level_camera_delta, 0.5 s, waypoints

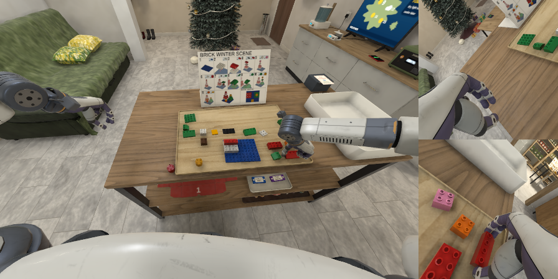R 383 541 351, 1 100 0, 100 -1 8, 62, tips 15 8 125, 24 85 125, 6 84 126, -10 40 66, -21 40 60. L -391 374 380, 0 100 0, -26 0 -97, 16, tips 15 -31 124, 24 -62 126, 6 -62 125, -10 -40 66, -22 -39 60. Base. Head 5 51. Camera 1365, 0 78 63, 100 0 0

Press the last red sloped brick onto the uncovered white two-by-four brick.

R500479499500500500481t504548487i498474496m500477493r500500494l500500497 L500500500500500500499t500500500i500500500m500499501r500500500l500499500 B500500500
